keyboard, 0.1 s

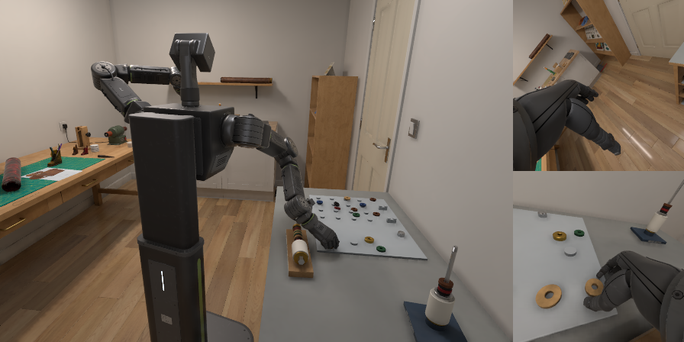R 283 604 960, 30 90 32, 75 -1 -67, 26, tips 13 13 105, 13 66 105, 5 36 62, -8 33 55, -18 32 49. L -323 193 1498, 0 100 0, -38 0 -92, 81, tips 13 10 103, 18 -89 104, 3 -89 105, -11 -90 102, -24 -88 86. Base. Camera 626, 1 31 95, 100 -2 0

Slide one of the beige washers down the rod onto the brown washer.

R> x1 L> a1
